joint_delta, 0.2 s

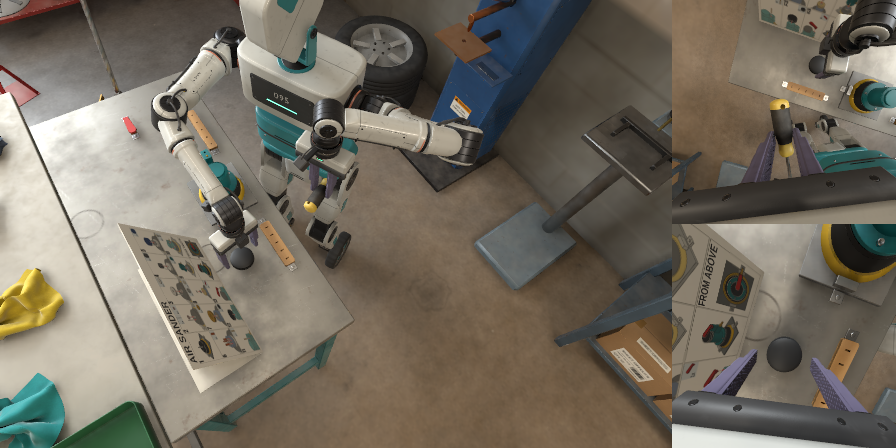R joints 95 -3 -107 67 -79 76 -7, 488 58 50, 0 0 -100, -96 26 0, 97. L joints 146 54 -109 117 -49 100 62, 317 228 328, 0 0 -100, 0 -100 0, 32. Torso joints 394. Base. Camera 824 468 1203, -44 -16 -88, -49 87 8

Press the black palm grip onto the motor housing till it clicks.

R476494487491485480500500 L500500500500500500500468 B500500500
